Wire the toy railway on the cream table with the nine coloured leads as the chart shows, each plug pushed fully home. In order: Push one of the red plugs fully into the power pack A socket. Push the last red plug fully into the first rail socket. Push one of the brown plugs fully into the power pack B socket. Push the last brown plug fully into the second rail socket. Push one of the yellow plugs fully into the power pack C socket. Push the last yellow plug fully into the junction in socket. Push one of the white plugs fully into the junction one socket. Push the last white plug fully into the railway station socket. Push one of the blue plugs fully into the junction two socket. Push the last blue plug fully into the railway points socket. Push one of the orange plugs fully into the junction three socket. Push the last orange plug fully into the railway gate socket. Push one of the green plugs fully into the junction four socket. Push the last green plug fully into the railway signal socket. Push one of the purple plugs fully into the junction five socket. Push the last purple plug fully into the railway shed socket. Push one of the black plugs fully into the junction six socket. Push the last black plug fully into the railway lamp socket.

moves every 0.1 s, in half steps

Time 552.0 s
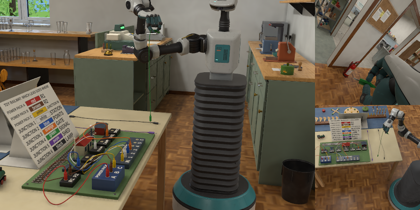C516 R500543732526592470560460430001t518535606i519556607m506545563r490543556l478542550e482577800

hold
hold
hold
hold
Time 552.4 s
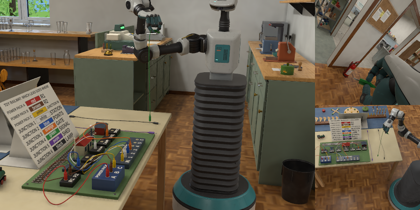C516 R500543732526592470560460430001t518535606i519556607m506545563r490543556l478542550e482577800

hold
hold
hold
hold
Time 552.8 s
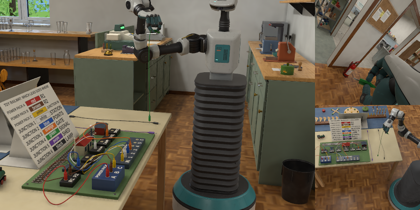C516 R500543732526592470560460430001t518535606i519556607m506545563r490543556l478542550e482577800

hold
hold
hold
hold
